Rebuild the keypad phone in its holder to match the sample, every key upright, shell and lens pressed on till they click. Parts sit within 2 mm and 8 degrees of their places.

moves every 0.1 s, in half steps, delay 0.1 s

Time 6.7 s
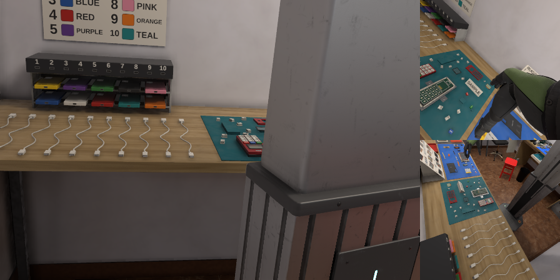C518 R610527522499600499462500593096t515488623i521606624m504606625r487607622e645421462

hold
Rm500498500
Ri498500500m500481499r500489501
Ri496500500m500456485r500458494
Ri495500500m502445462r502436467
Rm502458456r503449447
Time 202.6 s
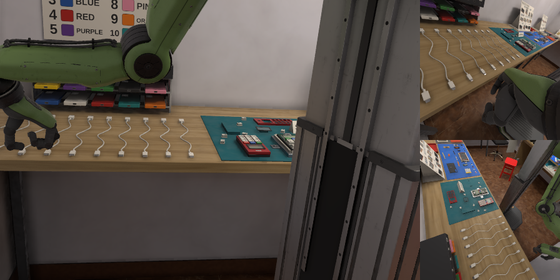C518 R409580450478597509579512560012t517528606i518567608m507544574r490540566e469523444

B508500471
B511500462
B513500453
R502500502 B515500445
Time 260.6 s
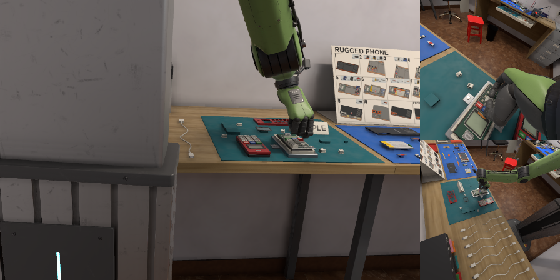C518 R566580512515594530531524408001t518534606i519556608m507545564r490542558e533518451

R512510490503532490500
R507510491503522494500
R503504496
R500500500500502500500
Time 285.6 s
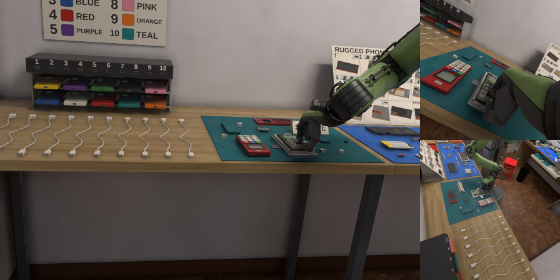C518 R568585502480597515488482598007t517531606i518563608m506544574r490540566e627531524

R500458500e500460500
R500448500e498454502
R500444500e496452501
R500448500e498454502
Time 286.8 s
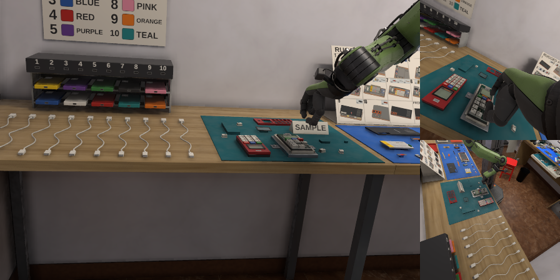C518 R568567502480597515488482598007t517531606i518563608m506544574r490540566e627514524

R562534519493510505500
R583546527491516505500
R593552530487520504500i500501500
R597554531487522506500
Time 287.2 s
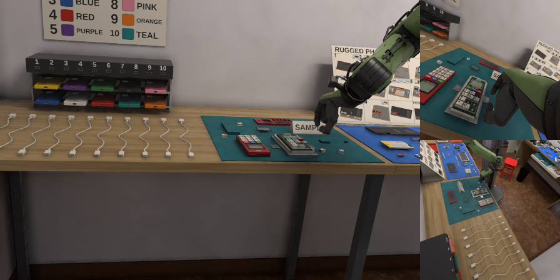C518 R581575506479597512497487599011t517528606i517566608m506544574r490540566e635510528

R593550530485522506500
R574538521487518504500
R551526512491514503500
R524514502496508501500
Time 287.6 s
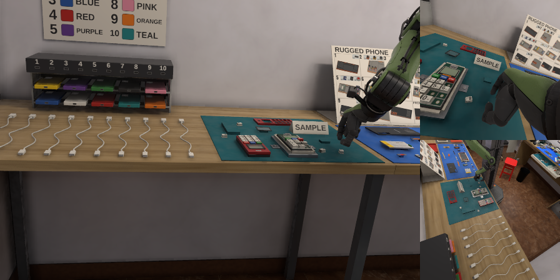C518 R599585512475597506512497599012t517528606i517566608m506544574r490540566e648503532

R508504499
hold
hold
hold
hold
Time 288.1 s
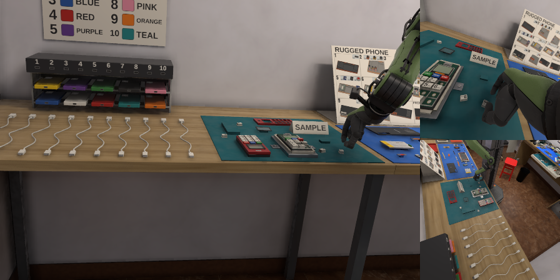C518 R600585512475597506514498599012t517528606i517566608m506544574r490540566e649503532

hold
R494514499498500498500
R490526499
R494526499496502497500
R498518500
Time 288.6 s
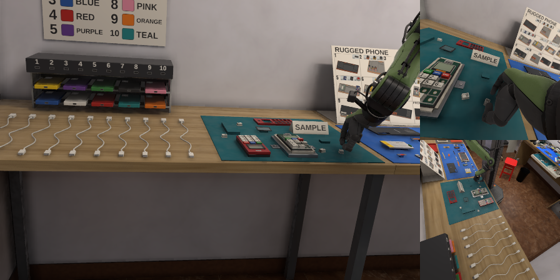C518 R599588512476597505514498599012t517528606i517566608m506544574r490540566e650506530

hold
R500502500
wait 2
R502500500
R502502500
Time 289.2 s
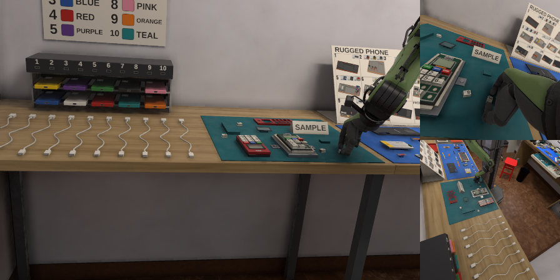C518 R599591512477597504514499599012t517528606i517566608m506544574r490540566e650507529

hold
hold
hold
Rt500505500i500495500
hold
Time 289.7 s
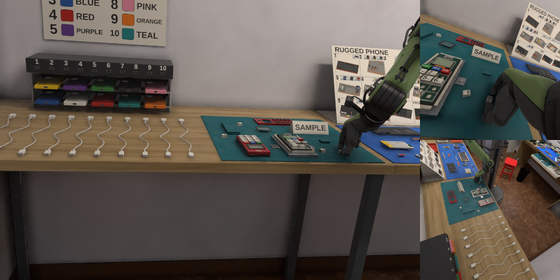C518 R599591512477597504514500599012t517528606i517566608m506544574r490540566e650507529

Ri500495500
Ri501495500
Ri501495500
Rt501501500i501494500
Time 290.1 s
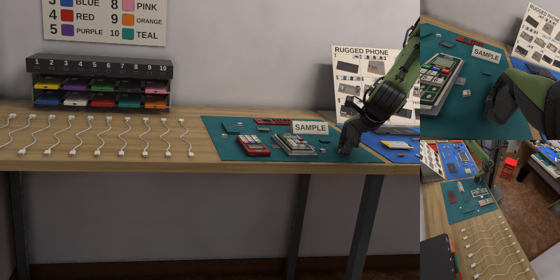C518 R599591512477597504514500599004t517533606i518560608m506544574r490540566e650507529

Rt500499500i500498499
Rt500502498i500497497m500500498r500500498
Rm500500497r500500497
Rt501505498i501496498m500500497
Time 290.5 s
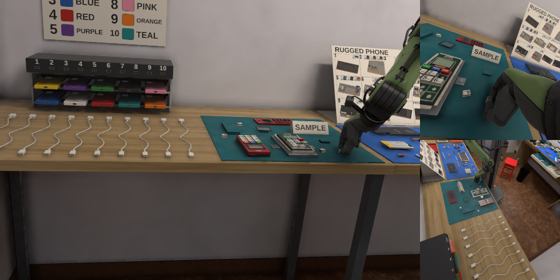C518 R599591512477597504514500599004t518532606i518559608m506544573r490540565e650507529

Ri501495498m500500497r500500497
R500496500t500503499m500500497r500500497
R500484500m500500497e500484500
R500468500m500500497r500501497e500468500
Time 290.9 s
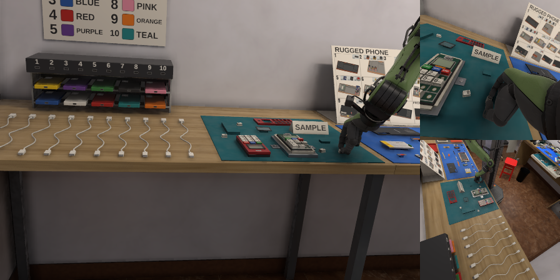C518 R599590512477597504514499599003t518533606i518559608m506544569r490540561e650507529

R500454500e500456502
R500448500t500504498m500500497r500501498e497452504
R500448500e497450504
R500454500r500501499e500454502
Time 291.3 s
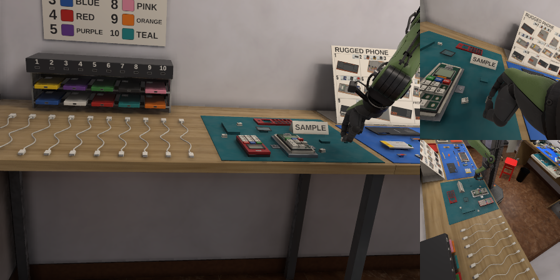C518 R599580512477597504514499599003t518533607i518559608m506544566r490541558e650499530

R500454500498500498500e500454500
R500454500e500456500
R500460500e500458498
R500476502e503470496
